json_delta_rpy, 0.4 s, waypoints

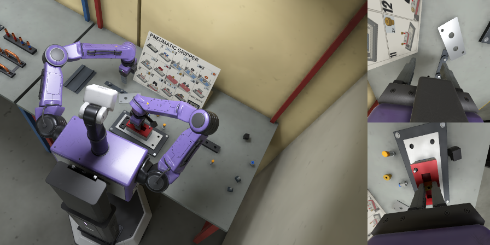R 323 -29 97, 0 1 -100, -100 10 0, 19. L 560 159 83, 0 0 -100, -99 10 0, 66. Base. Camera -320 -342 1547, 46 8 -88, 40 -91 13

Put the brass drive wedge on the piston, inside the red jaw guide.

{"right": {"position": {"x": -0.7, "y": -0.2, "z": 2.8}, "rotation": {"roll": 0.0, "pitch": 0.1, "yaw": 0.0}, "grip": 0.36}, "left": {"position": {"x": -0.1, "y": 0.0, "z": 0.1}}, "base": {"forward": 0.1, "left": 0.0, "turn_left": 0.0}}
